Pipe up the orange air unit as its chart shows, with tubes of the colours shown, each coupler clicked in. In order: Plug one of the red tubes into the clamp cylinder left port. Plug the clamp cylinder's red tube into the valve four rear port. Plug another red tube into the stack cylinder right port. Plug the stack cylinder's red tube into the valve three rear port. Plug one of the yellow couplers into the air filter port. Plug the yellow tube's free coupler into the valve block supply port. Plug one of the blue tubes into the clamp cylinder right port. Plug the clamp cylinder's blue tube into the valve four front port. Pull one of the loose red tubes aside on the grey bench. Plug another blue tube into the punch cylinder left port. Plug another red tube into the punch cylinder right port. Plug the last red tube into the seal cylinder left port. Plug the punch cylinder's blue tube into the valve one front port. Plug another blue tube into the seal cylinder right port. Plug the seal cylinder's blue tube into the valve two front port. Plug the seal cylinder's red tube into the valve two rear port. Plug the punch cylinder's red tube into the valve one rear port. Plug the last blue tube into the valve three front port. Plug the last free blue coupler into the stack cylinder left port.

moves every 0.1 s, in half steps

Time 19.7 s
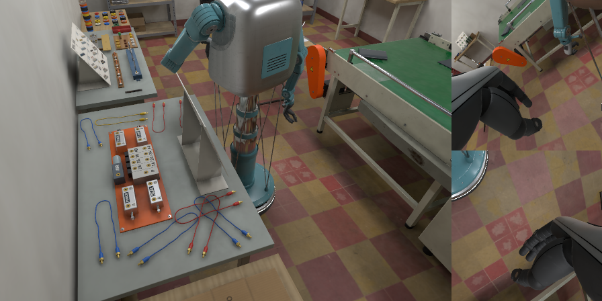C542 R613800657559570460464567564025t515527624i521567625m504567626e596680645 L479695667500600500414500448013t515473624i515434625m506457574e433666593

hold
hold
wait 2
Le476480503
Le452456507
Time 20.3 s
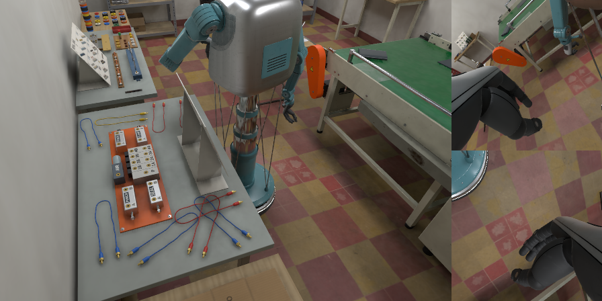C542 R613800657559570460464567564025t515527624i521567625m504567626e596680645 L479695667499600500414499449013t515473624i515434625m506457574e431665593

Le443442510
Le448440514
Le454438516
Le460436517
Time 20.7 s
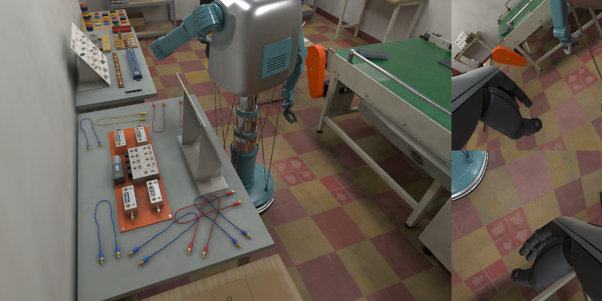C542 R613800657559570460464567564025t515527624i521567625m504567626e596680645 L479695667499600500414499448013t515473624i515434625m506457574e420652596

Le463434518
Le469432520
Le475430522
Le481430524
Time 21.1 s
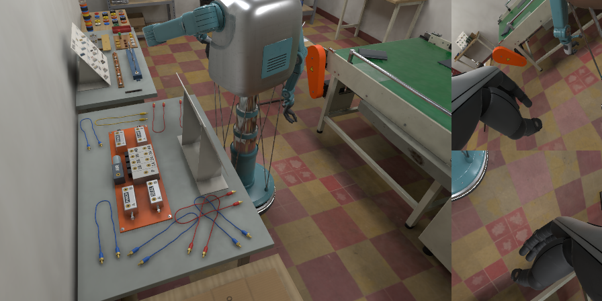C542 R613800657559570460464567564025t515527624i521567625m504567626e596680645 L479696667499600500414499448013t515473624i515434625m506457574e414638601

Le489452518
hold
hold
hold
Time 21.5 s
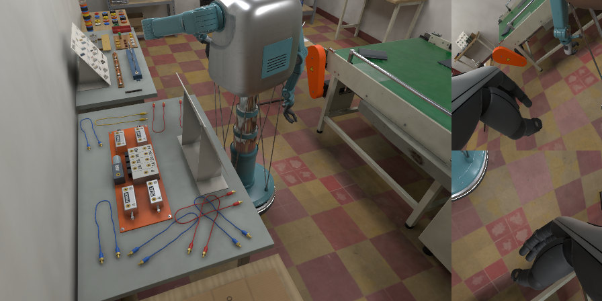C542 R613800657559570460464567564025t515527624i521567625m504567626e596680645 L479695667499600500414500448013t515473624i515434625m506457574e412632603

L502480494506504502500
L505466489513508506500
L508478479522512509500
L508506471528514510500
